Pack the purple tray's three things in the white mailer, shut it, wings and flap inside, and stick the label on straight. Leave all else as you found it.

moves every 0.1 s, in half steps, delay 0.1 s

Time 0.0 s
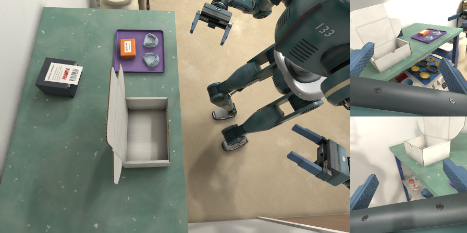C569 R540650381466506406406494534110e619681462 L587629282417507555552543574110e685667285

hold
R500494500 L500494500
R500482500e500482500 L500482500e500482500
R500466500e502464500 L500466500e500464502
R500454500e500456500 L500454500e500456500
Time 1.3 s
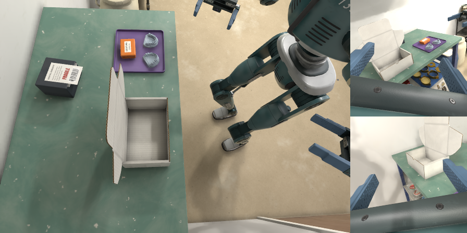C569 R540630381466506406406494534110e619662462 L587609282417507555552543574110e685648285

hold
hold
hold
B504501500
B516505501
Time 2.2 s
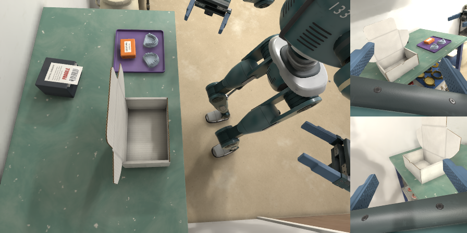C569 R529630374466506406406494534110e608661455 L577609275416507554551543574110e675648278

B536511502
B522506502
hold
hold
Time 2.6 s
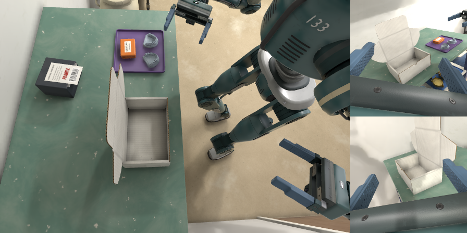C569 R515630364467507406406494533110e593661445 L563609265416507554551542575110e662648269

hold
hold
hold
hold
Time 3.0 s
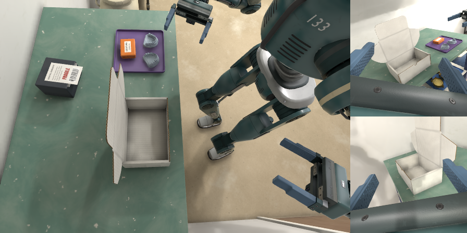C569 R515630364467506406406494533110e594661446 L564609265416507554551543575110e662648270

hold
R496500498 L498500498 B499500500
R493500493 L495500493 B496499499
R489500489 L493500489 B493497497
R485500485500498500500 L491500487500498500500 B491496496
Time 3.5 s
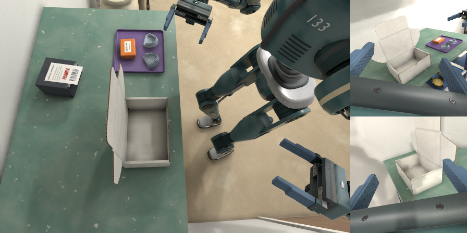C569 R515630364467506406406494533110e593662446 L564609265416507554551543575110e662647269

R482500480 L487500485 B490496496
R480500478500498500500 L486500481500498500500 B488496495
R478500476 L486500479500498500500 B487495495
R480500478500498500500 L486498481500498500500 B487495495
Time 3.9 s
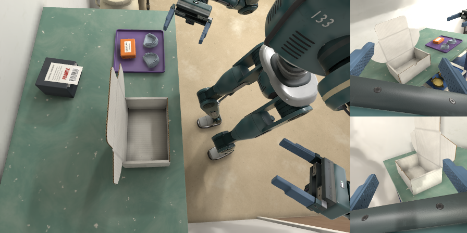C569 R515630364467506406406494533110e591664447 L564609265416507554551543574110e663647268

R480502480500498500500 L486498483500496500500 B487496495
R482502480 L488500483 B489496496
R486500483500498500500 L491502485 B491497497
R487500489 L491500489 B493497497
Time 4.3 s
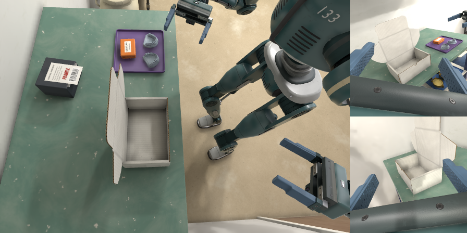C569 R515630364467506406406494533110e590665448 L564609265416507554551543575110e665646267

R491500493 L495500493 B496498498
L498500498
hold
hold
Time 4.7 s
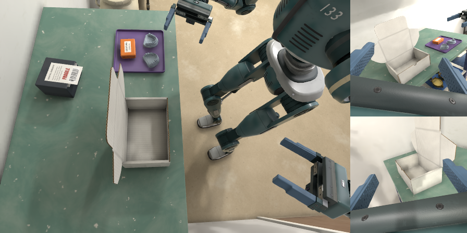C569 R515630365467506406406494533110e590666449 L564609266416507554551543574110e665646267

hold
R500500502500500500475 L498500500500500500460
R492506503504506496500 L488506497500500498460
R481512506511512489500 L475512494501498494460
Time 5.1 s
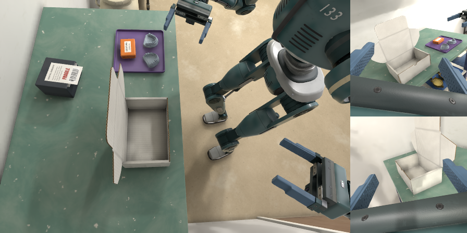C569 R515630365467506406406494533109e589666449 L564609265416507554551543574109e665646267

R465522513520522482500 L453522489499498488460
R446534521527534474500 L431534485498498482463
R433542528533540467500 L417540482500498478500
R431546531536544463500 L414542480500498478500
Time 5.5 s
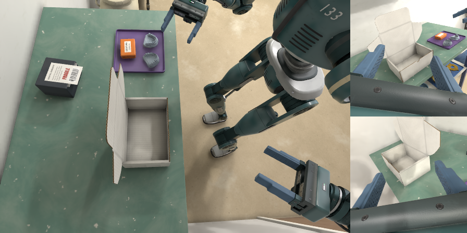C569 R508635367454524415412501548085e585666448 L554614263417514553554539575073e661641259

R430546535536546463500e424496458 L412544479498498478500
R434544536536546465500 L412542479498496478500
R443538531533540469500 L423536483500496480500
R453532528529534473500e427476481 L433530486500498484500e451422449
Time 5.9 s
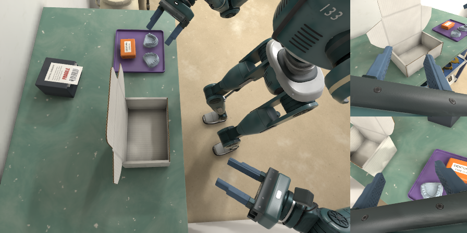C569 R493645375441558444434506575085e568665441 L535623260420529552559529575054e650628243

R461526524524528476500e432468499 L441528486499498486500e450418455
R472518519518520484500e449472507 L449526485499496486500e451442469
R483512512511514491500e467480507 L455522484499496488500e451490487
R487510509509510493500e477482506 L457520486499498490500e448530499
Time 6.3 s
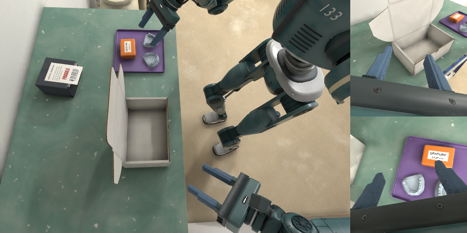C569 R484651380444576468453502588085e554659439 L521630257423538551561522576054e639613234

R489508507507508493500e480484504 L453524489501498488500e437548506
R494504503 L439532486502498482500e419548510
L423538483500498480500
R500500500500500500500 L415540482498498478500
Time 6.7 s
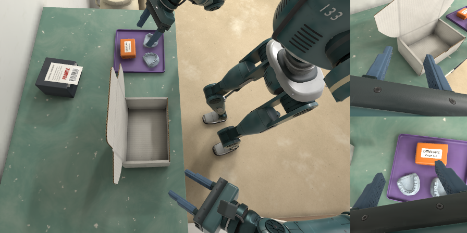C569 R482652381446580475458500591085e550656440 L510635254427546551563516576054e624622235

L415542484498498478500
L415542482500498478500
L419542482500498478500
L435532486500498482500
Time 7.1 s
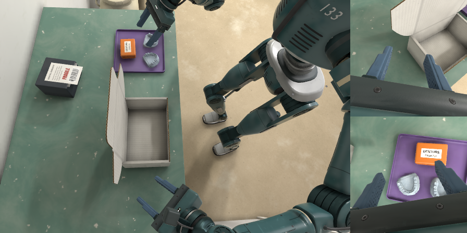C569 R482652381446580476458499591085e550656440 L491644250435558550564506577054e599626240

L455522492499498488500
L478512494
L494504497
hold
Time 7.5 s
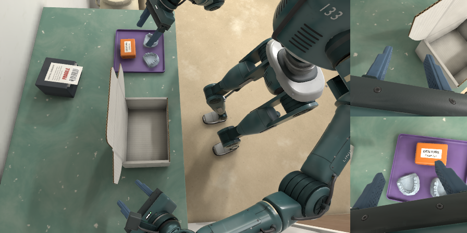C569 R482652381446580476458499591085e550656440 L481649248441564549564500577054e583622247

hold
R500500502
R503500506 L504500504 B503501501
R509500511 L507500511 B506502501
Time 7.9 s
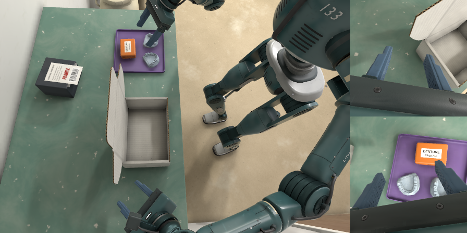C569 R482652382446580475458500591085e550656440 L481649248441564549563500577054e584622246

R513502513500502500500 L509502513 B508504502
R516500518 L512502517 B509505502
R520498520 L514498519500502500500 B511505503
R522500522 L516500524 B513505503
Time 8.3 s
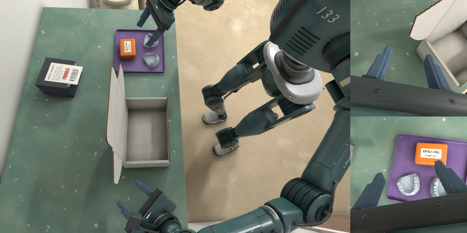C569 R482652382445580475459500591085e550656440 L481649248440564548563500578054e585624243

R522502524500502500500 L514500525 B513505503
R522500522 L516500524 B513506503
R522498522 L516498522500502500500 B512506503
R518500520 L514500519 B511505503
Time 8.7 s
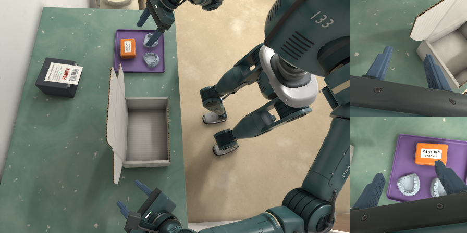C569 R482652381445580475459500591085e548657441 L481649248440564548563500578054e586626237

R515502515500502498500 L510500517 B509504502
R511500513 L509500513 B507503502
R509500509 L505500509 B505502501
hold
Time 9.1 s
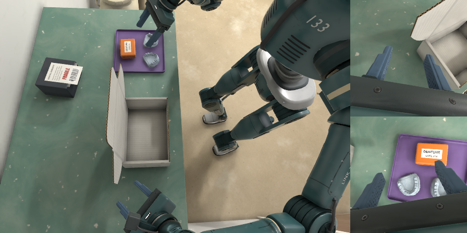C569 R482652381446580476459500591085e547657441 L480649248441564548563500578054e586627233

hold
hold
hold
L500500500
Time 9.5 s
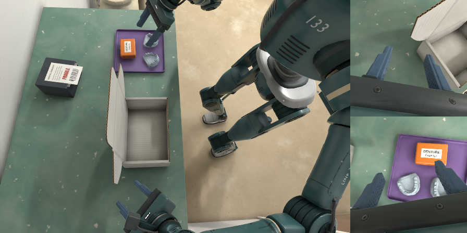C569 R482652381446580476459500591085e547657441 L480649248441564548563500578054e586627233

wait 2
R500508498500498498490e499496508
R503518494502496498500e500492516
R505536490503494494500e504490520
R507552487503492492500e509496515
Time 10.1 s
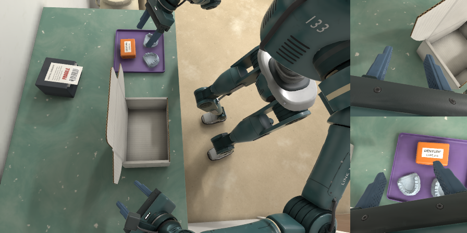C569 R482654381447581475457500591075e547656442 L480649248441564548563500578054e586627233

R509564485505490490500e514504505
R509566485505488490500e514508497
R507552487505490492500
R505534490503494494500
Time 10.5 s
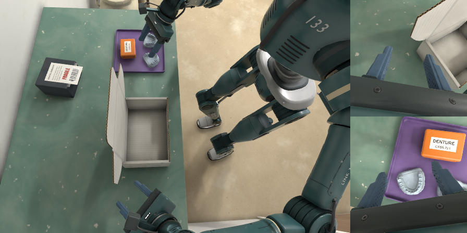C569 R483667377454585474451500587075e550656444 L480649248441564548563500578054e586627233

R502516496
hold
hold
hold
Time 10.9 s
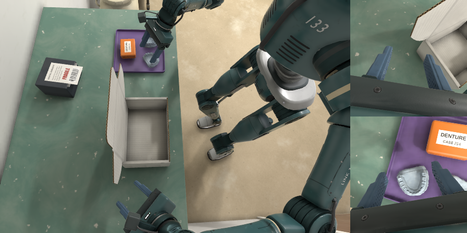C569 R484672376457587474449500586075e551657444 L480649248441564548563500578054e586627233

R498504500500498500500
R498512500
R498528500500496500500
R496538500500494500500
